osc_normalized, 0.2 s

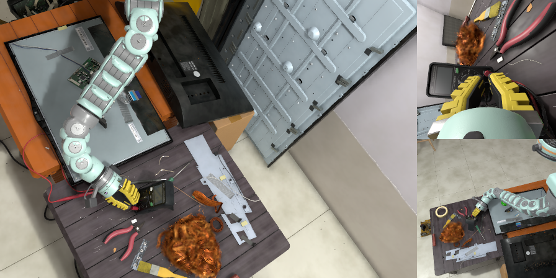R 660 -258 31, 77 41 -49, -12 -66 -74, 6. Camera 911 -414 1120, -25 38 -89, 54 82 20

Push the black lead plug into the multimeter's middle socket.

[0.002, 0.005, -0.012, -0.001, 0.001, -0.007, 0.99]
